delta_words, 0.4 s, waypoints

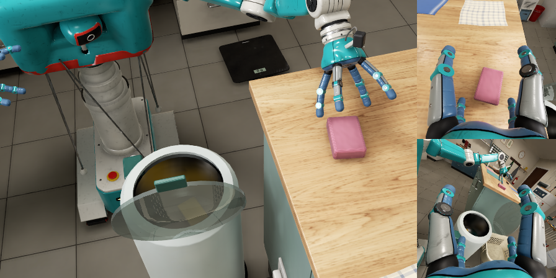R -520 718 814, 99 12 1, -2 25 -97, 126, tips 0 -73 123, 72 0 123, 0 72 123, -72 0 123. L 224 704 648, 18 61 -78, -56 -59 -59, 126, tips 0 73 123, 73 0 124, 0 -73 123, -73 0 123. Camera 1702, -7 77 63, 100 9 0

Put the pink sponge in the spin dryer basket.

R right 0 L right 7 down 44 near 30 ccw 1t500499500i499500500m500500499
